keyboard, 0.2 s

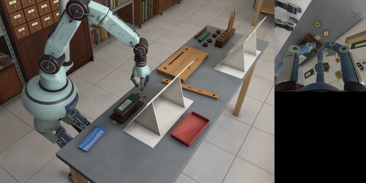R 13 905 1126, 0 100 0, 92 0 -38, 28, tips 0 -22 147, 19 11 147, -18 11 147. Base. Camera 1004, -1 64 77, 100 1 0

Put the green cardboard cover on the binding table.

> z3 thumb 0 -2 0 index 2 1 -1 middle -2 1 0
